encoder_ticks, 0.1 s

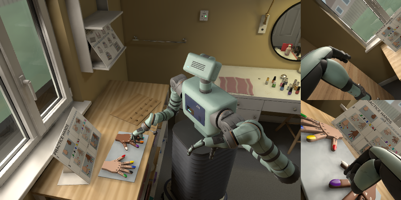R joints -1 18 -21 132 11 -87 66, 407 -198 836, 27 3 -96, 95 -20 25, 0, tips 17 38 67, 14 40 105, 5 37 63. L joints -4 83 61 123 131 -89 37, 355 364 1250, 38 -18 -91, -82 38 -42, 81, tips 13 10 103, 18 -89 104, 3 -90 105. Torso joints 253. Base. Camera 783 802 1930, -37 -73 -58, -88 47 -3
2032,2257,1814,3544,2177,1055,2802,0,17,38,67,14,40,105,5,37,63,2008,2994,2748,3446,3537,1032,2464,81,13,10,103,18,-89,104,3,-90,105,253,0,0,2048

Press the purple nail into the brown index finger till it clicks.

1997,2273,1780,3544,2103,1112,2833,0,17,38,67,14,40,105,5,37,63,2008,2993,2745,3446,3535,1033,2463,81,13,10,103,18,-89,104,3,-90,105,253,0,0,2048
